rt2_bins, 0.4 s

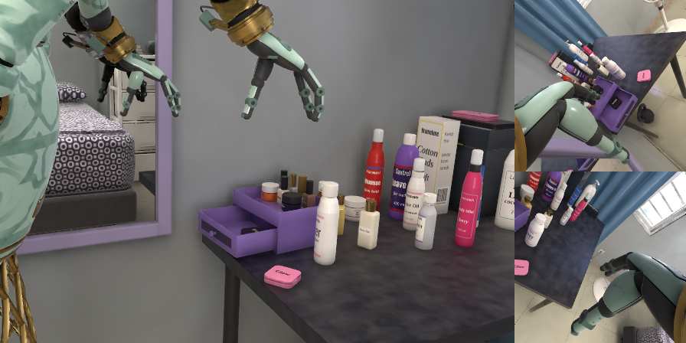R 456 6 355, 0 0 -100, 100 0 0, 81, tips 13 -10 103, 18 89 104, 3 90 105. L 293 328 311, 0 0 -100, -100 0 0, 81, tips 13 10 103, 18 -89 104, 3 -89 105. Camera 225 -683 450, 27 93 -25, 96 -27 5

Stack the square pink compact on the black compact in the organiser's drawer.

0 130 124 130 128 128 128 0 128 128 128 128 128 128 128 128 128 142 120 118 123 128 141 10 128 124 129 128 132 129 128 132 128
